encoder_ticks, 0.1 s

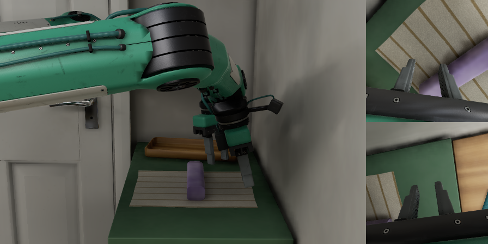R joints 100 12 -113 73 -90 70 -98, 725 -41 965, 24 -8 -97, -34 -94 0, 26. L joints 96 26 -115 63 106 -65 -36, 768 215 928, 10 -8 -99, -93 -35 -6, 39. Torso joints 653. Base. Camera 265 -937 1332, 32 92 -24, 94 -33 1
3183,2180,762,2882,1025,2844,936,26,3141,2346,736,2766,3260,1306,1634,39,653,0,0,2048

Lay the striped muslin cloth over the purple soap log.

3145,2111,766,2773,1028,2838,905,26,3129,2326,729,2696,3280,1340,1783,33,653,0,0,2048
